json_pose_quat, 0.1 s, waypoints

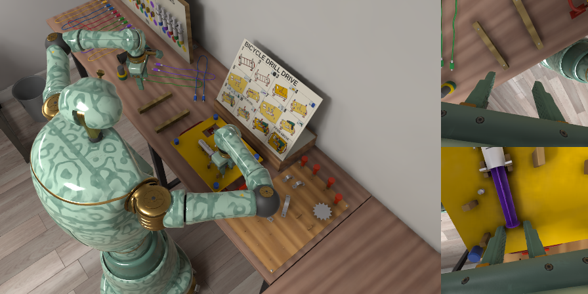R 413 -173 91, 0 0 -100, 99 -10 0, 29. L 405 302 227, 0 0 -100, -78 -63 0, 60. Base. Camera -129 -698 1349, 39 40 -83, 72 -70 0
{"right": {"position": [0.413, -0.173, 0.091], "rotation": [0.002, -0.743, -0.670, 0.001], "gripper": 0.029}, "left": {"position": [0.405, 0.302, 0.227], "rotation": [0.002, 0.903, -0.430, 0.001], "gripper": 0.060}, "base": [0.000, 0.000, 0.000]}

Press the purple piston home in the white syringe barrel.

{"right": {"position": [0.412, -0.174, 0.091], "rotation": [-0.002, -0.742, -0.670, 0.002]}, "left": {"position": [0.406, 0.302, 0.226], "rotation": [0.001, 0.901, -0.434, 0.000]}}
